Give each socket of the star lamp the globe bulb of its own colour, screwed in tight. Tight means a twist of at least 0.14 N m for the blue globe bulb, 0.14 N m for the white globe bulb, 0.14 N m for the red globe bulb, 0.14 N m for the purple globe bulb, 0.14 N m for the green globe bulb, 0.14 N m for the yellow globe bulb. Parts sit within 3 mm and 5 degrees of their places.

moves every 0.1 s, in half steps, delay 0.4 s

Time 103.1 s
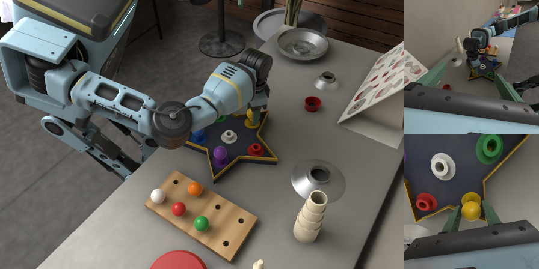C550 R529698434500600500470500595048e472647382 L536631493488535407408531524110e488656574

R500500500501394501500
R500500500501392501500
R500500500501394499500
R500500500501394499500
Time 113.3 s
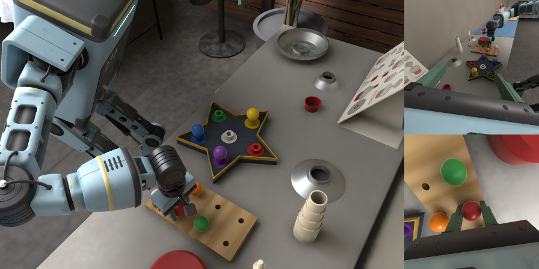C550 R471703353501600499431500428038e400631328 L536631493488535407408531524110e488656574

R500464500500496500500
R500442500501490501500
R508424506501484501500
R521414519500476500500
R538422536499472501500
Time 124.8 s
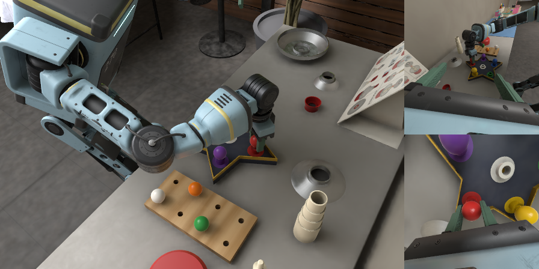C550 R529697405501600500477500597038e462649365 L536631493488535407408531524110e488656574

R499502501500606500500
R499502501500606500500
R499502501501602501500
R500502500501584501500
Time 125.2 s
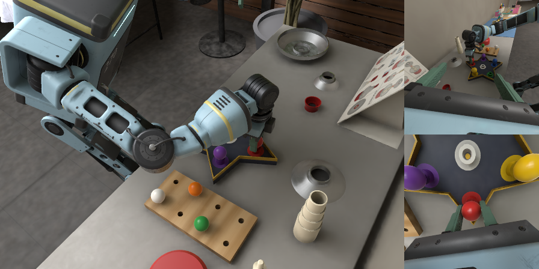C550 R529697405501600500556499583038e461653367 L536631493488535407408531524110e488656574

R500502500500560500500
R500502500500532500500
R500502500500510500500
R500502500500502500500
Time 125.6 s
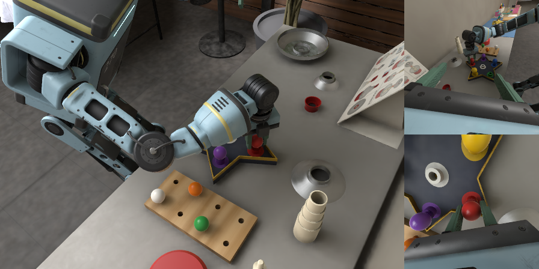C550 R529697405501600500598499518038e461657369 L536631493488535407408531524110e488656574

hold
R500502500500496500510
R500502500500476500500
R500502500500452500500
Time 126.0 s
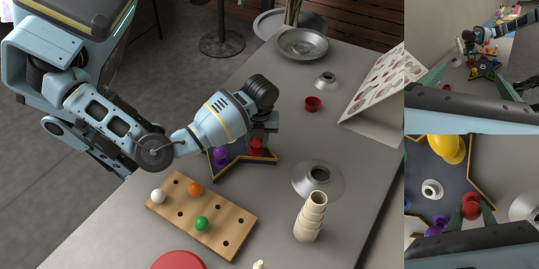C550 R529697405501600500599499489038e460658370 L536631493488535407408531524110e488656574

R500498500500426500500
R500498500500404500500
R500498500501396499500
R500500500501394499500
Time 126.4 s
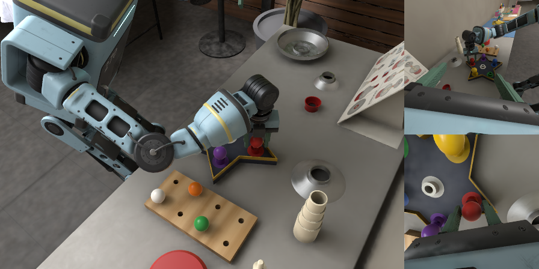C550 R529698405501600500600499501048e460658370 L536631493488535407408531524110e488656574

R500500500500392500500
R500500500500392500500
R500498500500394500500
R500500500500394500500
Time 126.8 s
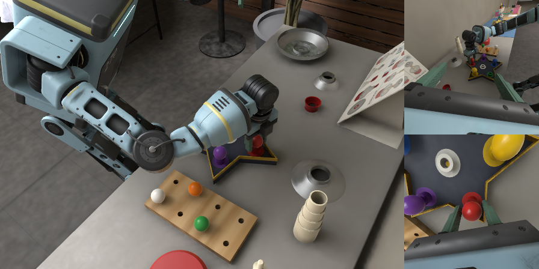C550 R529698405501600501574499567048e461655368 L536631493488535407408531524110e488656574

R501500499500394500500
R500500500500394500500
R501500501501392499500
R500500500500392500500
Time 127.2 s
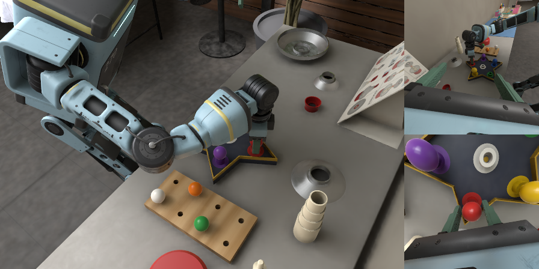C550 R528698405501600500502500600048e462651366 L536631493488535407408531524110e488656574

R500500500500394500500
R500498500500394500500
R500500500500394500500
R500500500500392500500
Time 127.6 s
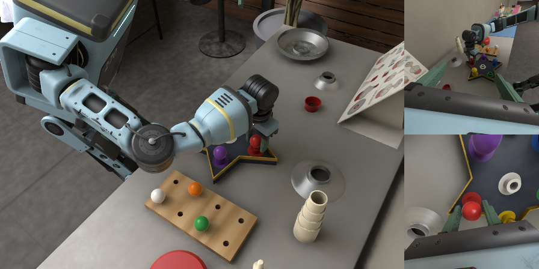C550 R529698405501600500435500576048e462647364 L536631493488535407408531524110e488656574

R500500500500392500500
R500500500500394500500
R500500500500394500500
R500500500500394500500
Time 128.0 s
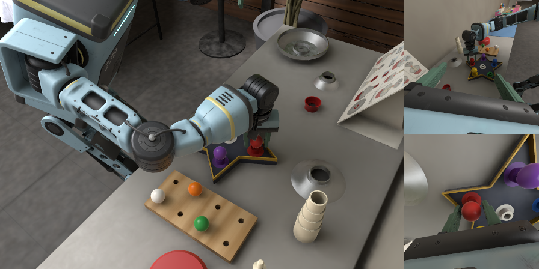C550 R529698405501600500400501495048e463644363 L536631493488535407408531524110e488656574

R500500500500394500500
R500500500500396500500
R500498500500416500500
R500500500500444500484
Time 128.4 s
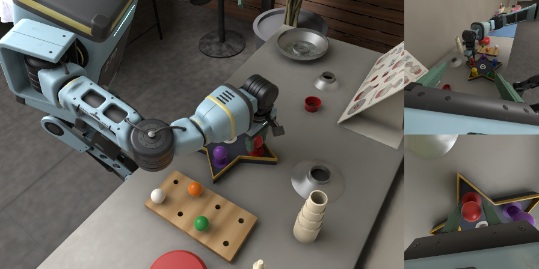C550 R529698405501600500435501424048e463642363 L536631493488535407408531524110e488656574

R500500500500490500500
R500500500499536501500
R500500500499574501500
R500500500500596500500
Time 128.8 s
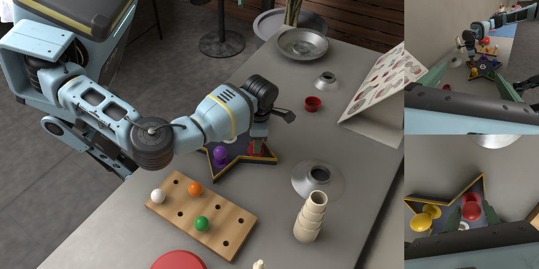C550 R529697405501600501498501400048e463640362 L536631493488535407408531524110e488656574

R500500500500606500493
R501500499500608500504
R500500500500608500500
R500500500500606500500
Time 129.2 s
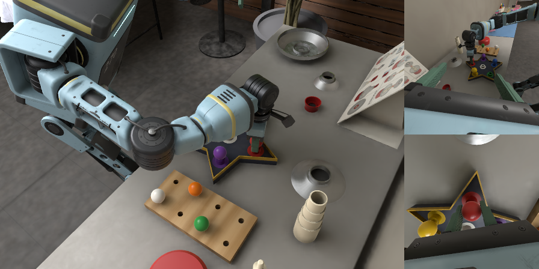C550 R529698405501600500465501406038e463640363 L536631493488535407408531524110e488656574

R500500500500606500500
R499500499500608500500
R499500499500608500500
R499500499500606500500
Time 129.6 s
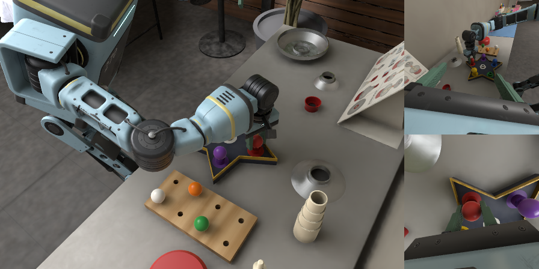C550 R529698405501600500408501462038e463643363 L536631493488535407408531524110e488656574

R499500499500606500500
R499500499500608500500
R499500499500608500500e500520508
R499502499500606500500
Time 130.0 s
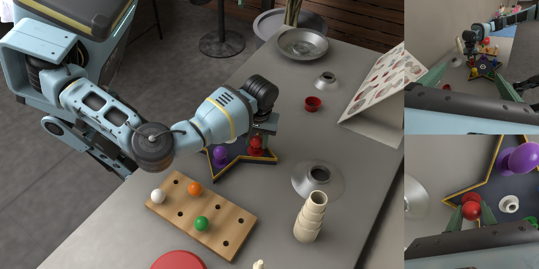C550 R529698405501600500409501541038e462645364 L536631493488535407408531524110e488656574

R499502499500606500500
R499502499500606500500
R499502499500608500500
R499502499501608501500
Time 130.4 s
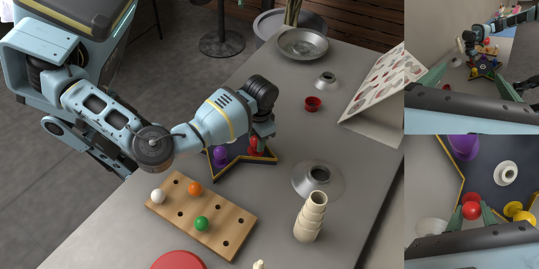C550 R529698405501600500468500595038e462649365 L536631493488535407408531524110e488656574

R499502501501608501500
R500502500500606500500
R500502500500606500500
R500502500500604500500
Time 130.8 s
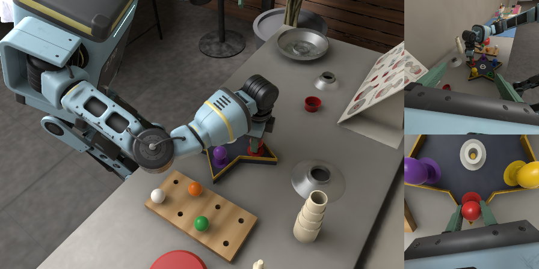C550 R529698405501600500547499588038e461652366 L536631493488535407408531524110e488656574

R500502500500584500500
R500502500500560500500
R500502500500532500500
R500502500500510500500
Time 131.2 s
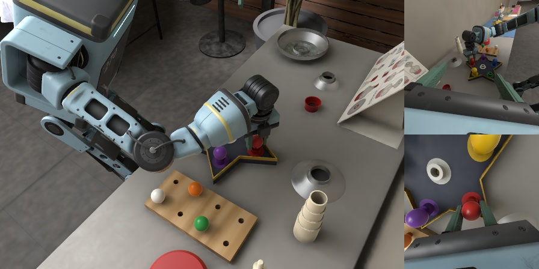C550 R529698405501600500596499527038e461656368 L536631493488535407408531524110e488656574

hold
R500502500500500500500
R500502500500496500510
R500502500500478500500
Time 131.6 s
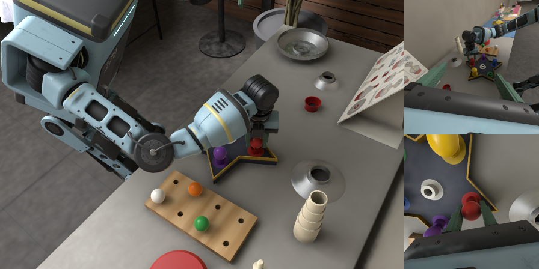C550 R529698405501600500599499489038e460658370 L536631493488535407408531524110e488656574

R500500500500454500500
R500498500500424500500
R500498500500402500500
R500500500500396500500
R500500500501394499500
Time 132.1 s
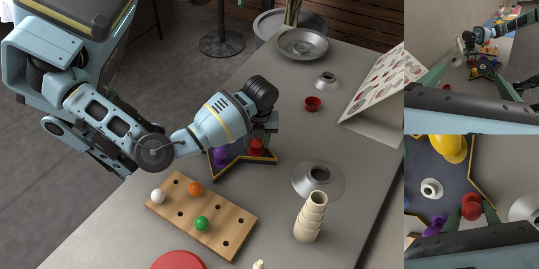C550 R529698405501600500600499496048e460658370 L536631493488535407408531524110e488656574

R500500500500394500500
R500498500500392500500
R500498500500394500500
R500500500500394500500
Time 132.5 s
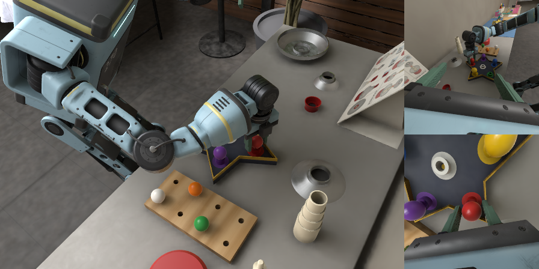C550 R529698405501600500581499559048e461654367 L536631493488535407408531524110e488656574

R500500500500392500500
R500500500500394500500
R500500500500394500500
R500500500501392501500
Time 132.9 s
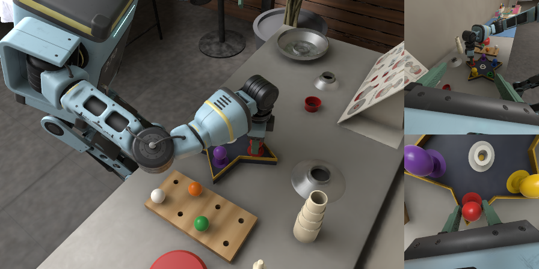C550 R529698405501600500512500599048e462650366 L536631493488535407408531524110e488656574

R501500499500392500500
R500500500500394500500
R500500500500394500500
R500498500500394500500
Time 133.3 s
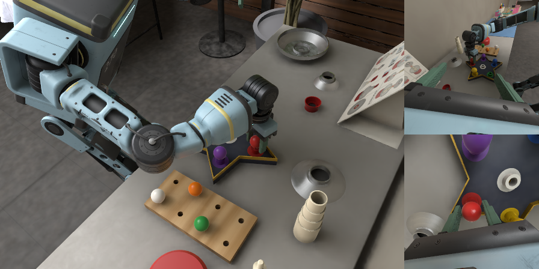C550 R528698405501600500436501577048e462647364 L536631493488535407408531524110e488656574

R500500500500394500500
R500500500501394501500
R500500500500392500500
R500500500500392500500
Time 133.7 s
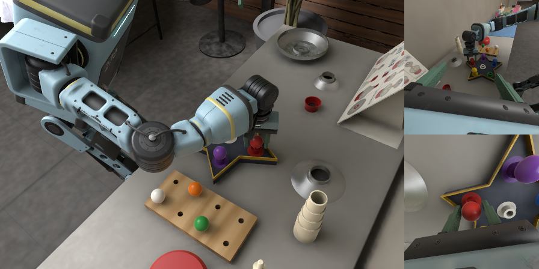C550 R529698405501600500400501505048e463644363 L536631493488535407408531524110e488656574

R500500500500392500500
R501500501500398500500
R500500500500416500500
R500500500500442500484
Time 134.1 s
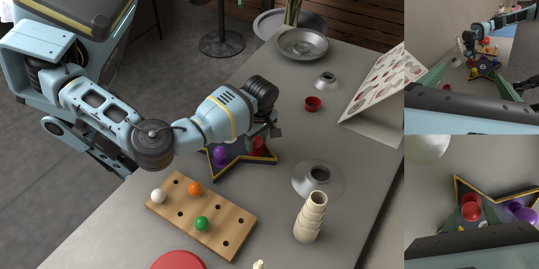C550 R529698405501600500428501431048e463642363 L536631493488535407408531524110e488656574

R500500500500490500500
R500500500500536500500
R500500500500574500500
R500500500500598500500
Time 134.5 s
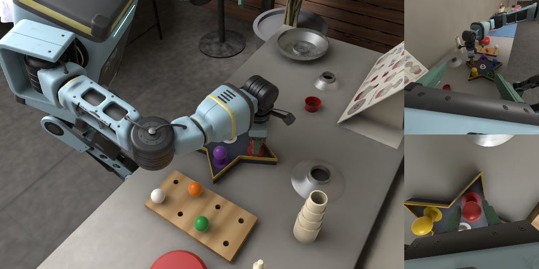C550 R529698405501600500494500400048e463640362 L536631493488535407408531524110e488656574

R500500500500606500493
R500500500500606500504
R500500500500606500500
R500500500500608500500
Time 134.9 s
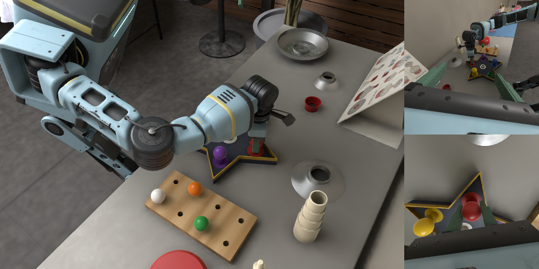C550 R529698405501600500474501403038e463640362 L536631493488535407408531524110e488656574

R500500500500608500500
R500500500500608500500
R500500500500608500500
R500500500500606500500
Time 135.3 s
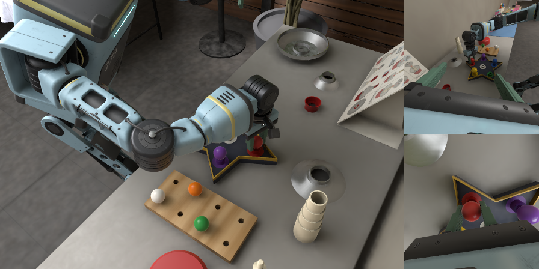C550 R529698405501600500412501452038e463643363 L536631493488535407408531524110e488656574

R500500500500606500500
R500500500500608500500
R500500500500608500500
R500500500500606500500e496522507
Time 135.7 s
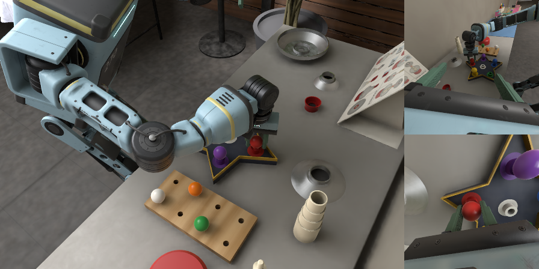C550 R529698405501600500405501532038e463645364 L536631493488535407408531524110e488656574

R500500500500606500500
R500500500500606500500
R500500500500608500500
R500500500500608500500
